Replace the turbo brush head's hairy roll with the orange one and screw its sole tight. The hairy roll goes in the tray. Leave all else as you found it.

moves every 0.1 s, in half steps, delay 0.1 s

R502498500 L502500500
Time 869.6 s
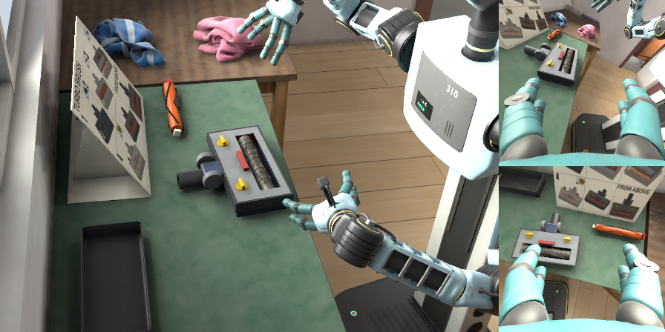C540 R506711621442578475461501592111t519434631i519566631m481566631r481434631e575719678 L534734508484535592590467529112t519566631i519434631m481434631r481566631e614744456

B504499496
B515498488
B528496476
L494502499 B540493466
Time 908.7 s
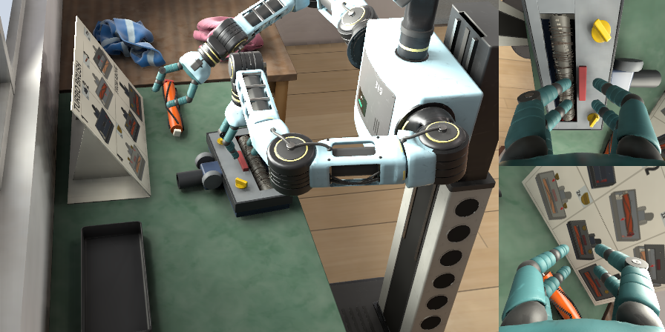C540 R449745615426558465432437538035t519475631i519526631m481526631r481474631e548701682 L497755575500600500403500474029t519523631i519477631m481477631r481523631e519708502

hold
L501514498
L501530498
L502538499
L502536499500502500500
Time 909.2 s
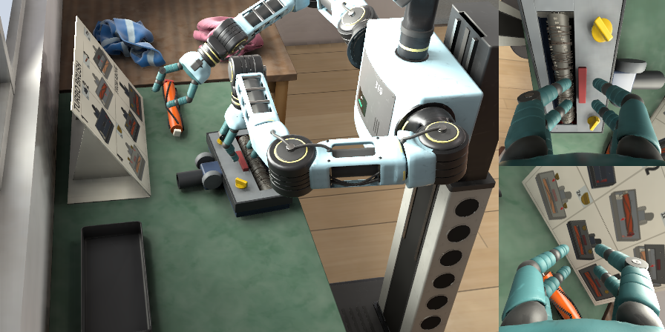C540 R449746615426558465432437538035t519475631i519526631m481526631r481474631e548701682 L497758575500600500403500474029t519523631i519477631m481477631r481523631e519709502

L502530499
L501524498
hold
hold
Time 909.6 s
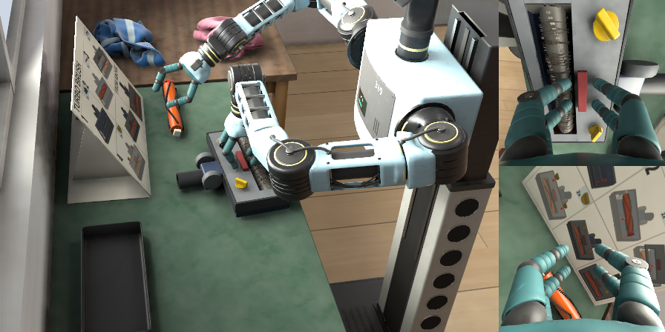C540 R449745615426558465432437538035t519475631i519526631m481526631r481474631e548701682 L497763575500600500403500475029t519522631i519477631m481477631r481523631e519712502

hold
Lt500495500i500504500m500505500r500495500
hold
Lt500495500i500504500m500505500
L504502499t500495500i500504500m500505500r500495500
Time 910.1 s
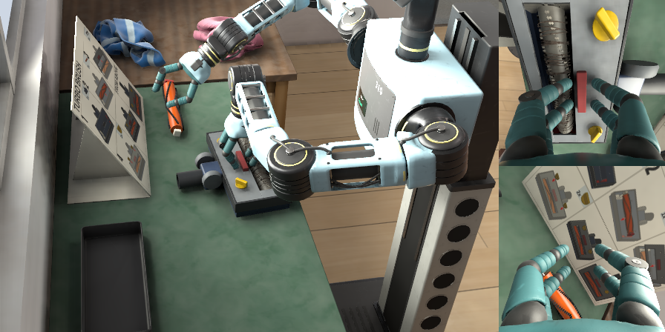C540 R449746615426558465432437538035t519475631i519526631m481526631r481474631e548701682 L497763575499600500403499475023t519519631i519480631m481481631r481520631e519712502

Lt500495500i500504500m500505500r500495500
Lt500495500i500504500m500505500r500495500
Lt500495500i500504500m500505500r500495500
Lt500495500i500504500m500505500r500495500
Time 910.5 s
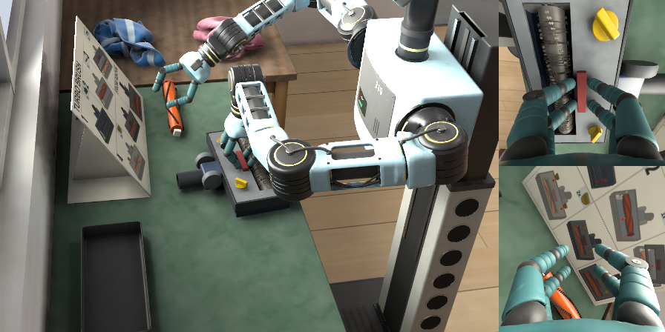C540 R449746615426558465432437538035t519475631i519526631m481526631r481474631e548701682 L497763575499600500403499475015t519515631i519484631m481485631r481516631e519712502

Lt500499500i500504500m500501500r500495500
Lt500495498i500507497m500509496r500492497
Lt500484492i500523488m500525486r500476487
Lt500475485i500535476m500538474r500464475
Lt500473484i500538473m500540471r500461472
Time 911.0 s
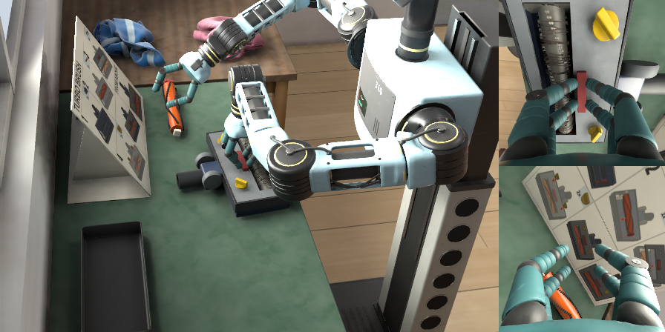C540 R449746615426558465432437538035t519475631i519526631m481526631r481474631e548701682 L497764575499600500403499475008t519512630i519487630m481488631r481512631e519712502

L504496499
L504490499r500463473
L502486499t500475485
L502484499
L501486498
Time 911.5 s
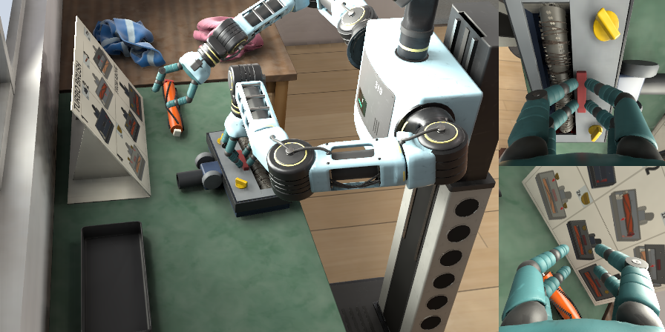C540 R449746615426558465432437538035t519475631i519526631m481526631r481474631e548701682 L497762575500600500403500475007t519511630i519488630m481488631r481512630e519711502

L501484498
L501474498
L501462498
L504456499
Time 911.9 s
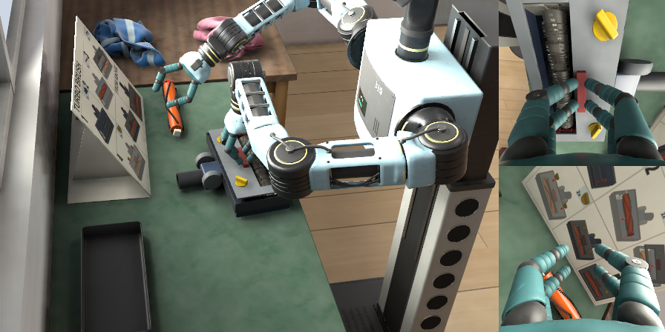C540 R449745615426558465432437538035t519475631i519526631m481526631r481474631e548701682 L497759575500600500403500475000t519505627i519495627m481496628r481505627e519710502

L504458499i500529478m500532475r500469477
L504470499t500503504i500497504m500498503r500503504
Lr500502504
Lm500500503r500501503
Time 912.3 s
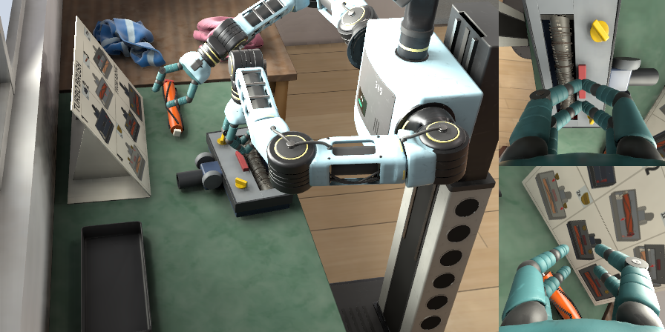C540 R449746615426558465432437538035t519475631i519526631m481526631r481474631e548701682 L497753575500600500403500475000t519506629i519494629m481494630r481506629e518707502

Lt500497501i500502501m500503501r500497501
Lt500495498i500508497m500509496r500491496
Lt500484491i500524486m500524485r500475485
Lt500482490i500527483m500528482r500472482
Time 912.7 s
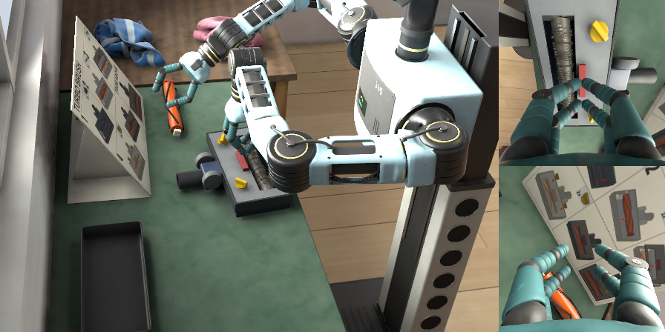C540 R449746615426558465432437538035t519475631i519526631m481526631r481474631e548701682 L497753575500600500403500475000t519506631i519493631m481494632r481507632e518707502

Lt500486493i500522488m500522487r500477487
Lt500495496i500512492m500512492r500488492
Lt500509500i500495499m500495498r500505498
Lt500517501i500485501m500484500r500516500
Li500483502m500483501r500516501
